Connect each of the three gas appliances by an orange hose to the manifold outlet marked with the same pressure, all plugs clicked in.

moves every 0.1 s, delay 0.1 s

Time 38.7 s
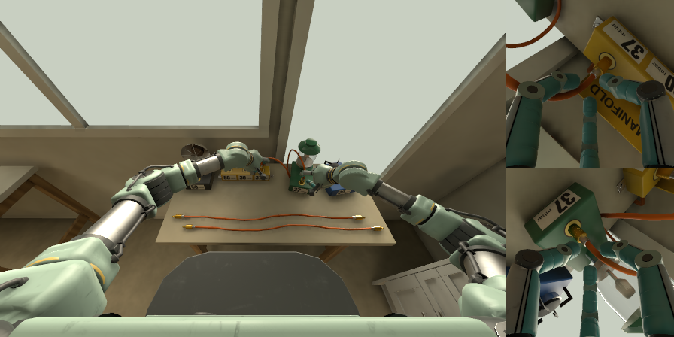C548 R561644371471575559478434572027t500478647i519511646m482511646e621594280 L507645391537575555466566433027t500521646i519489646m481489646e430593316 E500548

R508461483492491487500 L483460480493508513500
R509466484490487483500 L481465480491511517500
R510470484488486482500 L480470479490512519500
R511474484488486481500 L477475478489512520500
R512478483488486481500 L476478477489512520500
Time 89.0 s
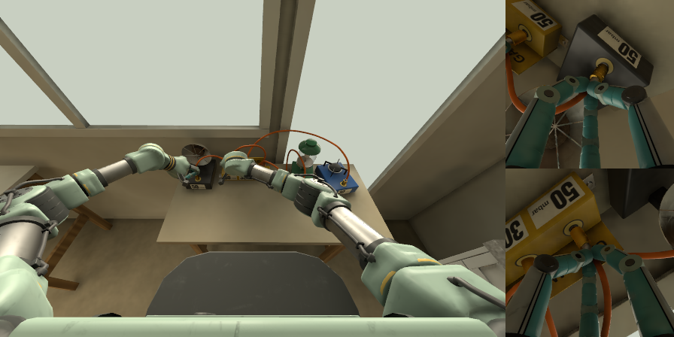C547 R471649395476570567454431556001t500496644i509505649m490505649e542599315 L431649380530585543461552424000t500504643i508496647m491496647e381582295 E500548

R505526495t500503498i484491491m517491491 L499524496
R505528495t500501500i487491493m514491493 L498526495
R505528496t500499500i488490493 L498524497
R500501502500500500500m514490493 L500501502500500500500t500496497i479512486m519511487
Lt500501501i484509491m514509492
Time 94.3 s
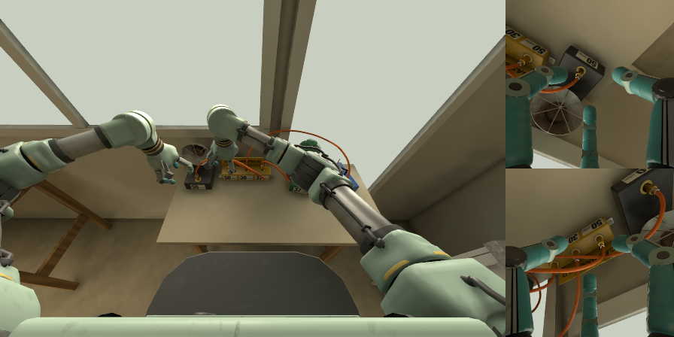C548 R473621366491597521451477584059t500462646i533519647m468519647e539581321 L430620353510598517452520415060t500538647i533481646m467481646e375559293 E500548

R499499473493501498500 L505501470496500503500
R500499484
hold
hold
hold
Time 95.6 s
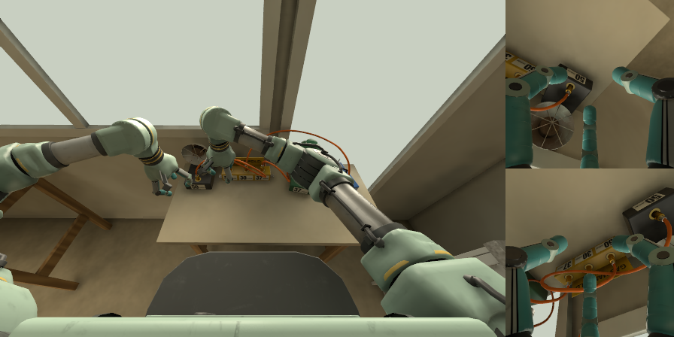C548 R472621356494599511451487586059t500462646i533519647m468519647e539579322 L432621342506599511451513414060t500538647i533481646m467481646e373557291 E500548

done
